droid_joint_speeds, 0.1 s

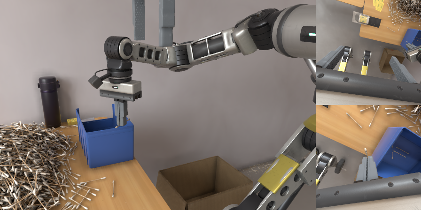R joints 51 54 -45 97 69 -103 -9, 455 -327 161, 1 0 -100, 65 -76 0, 1. L joints 124 -8 -105 50 -52 98 -124, 466 -65 419, 0 0 -100, 0 -100 0, 110. Torso joints 206. Camera 644 377 453, -37 -87 -32, -92 40 0

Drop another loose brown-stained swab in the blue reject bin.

[0.07, 0.21, 0.07, -0.47, 0.10, 0.04, -0.87, 1.00, 0.00, 0.00, 0.00, -0.01, 0.00, 0.00, 0.00, 0.00, 0.000]
